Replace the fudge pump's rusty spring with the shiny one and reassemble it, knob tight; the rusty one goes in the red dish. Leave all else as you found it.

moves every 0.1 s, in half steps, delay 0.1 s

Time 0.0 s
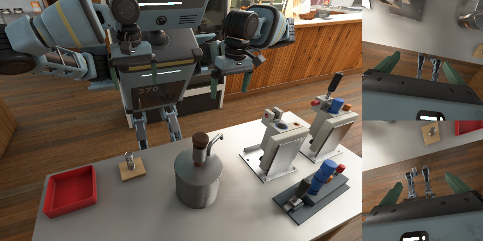C537 R464569389499600500406499466110e393535368 L541579393500600500406500466110e596541444

hold
R500496500e509512489 L500494500e501512492
R500482502e523526475 L498482502e504524479
R500466502e533526470 L500468500e501524474
R500454500e536518476 L500454500e497514472
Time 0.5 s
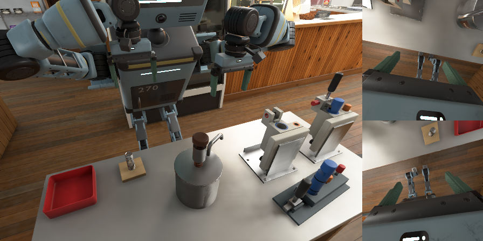C537 R464566389499600500406499465110e395537366 L541576394500600500406500466110e597543442

R498448500e534504484 L500448500e491506475
R498458500498500500500e521490494 L500458500e492496483
R500464500e508476501 L500464502e494490487
R500466500e500466504 L498466502e493484491
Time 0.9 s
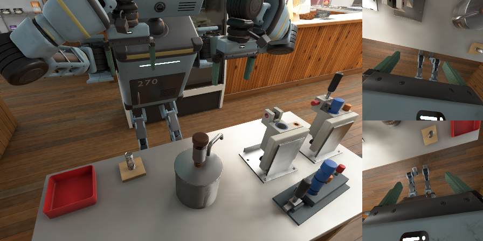C537 R463556389500600499406499465110e401538362 L541566394500600500406500466110e596544438

R500462500e497460506 L500462500e494472497
R500462500e497460506 L500462500e496466502
R502466500e497462506 L500466500e496464504
R502476498502500500500e494470505 L500478498e499468506
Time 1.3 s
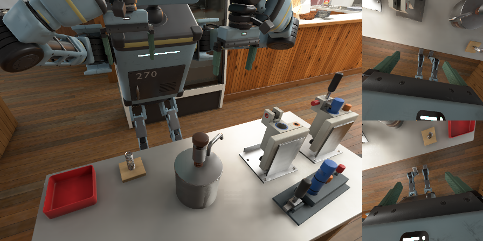C537 R463548389499600499406499465110e401530363 L541557394500600500406500466110e594539437

R500492498 L502494498
L502502498
hold
hold
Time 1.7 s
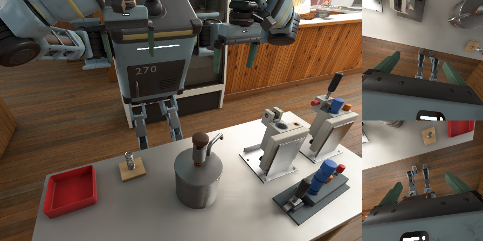C537 R464546388499600500406499465110e400527364 L541556393500600500406500466110e594535438

hold
B501500499
B508504489
B520510472
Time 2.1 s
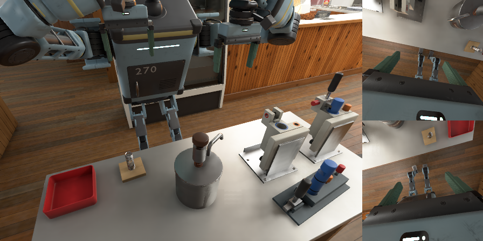C537 R463546389500600500406499466110e400526364 L541555393500600500406500466110e594535437

L504502496 B532516455
B539519446
B539518448
B530514459
